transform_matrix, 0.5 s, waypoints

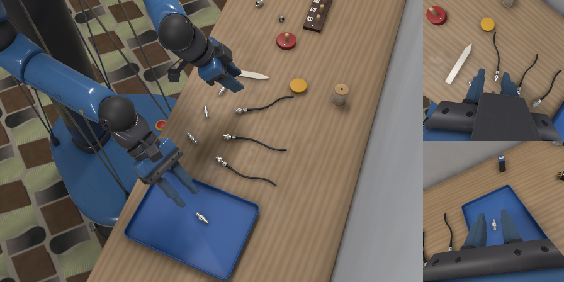R 517 -262 120, 76 -16 -63, -21 -98 0, 30. L 460 56 115, 44 32 -84, 59 -81 0, 34. Camera 834 -588 1106, -29 41 -86, 86 50 -6
right matrix: 0.615 -0.209 0.760 0.517 -0.130 -0.978 -0.164 -0.262 0.778 0.001 -0.628 0.120; gripper: 0.030
left matrix: 0.677 0.586 0.445 0.460 0.489 -0.810 0.323 0.056 0.549 -0.001 -0.836 0.115; gripper: 0.034

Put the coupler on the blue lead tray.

done
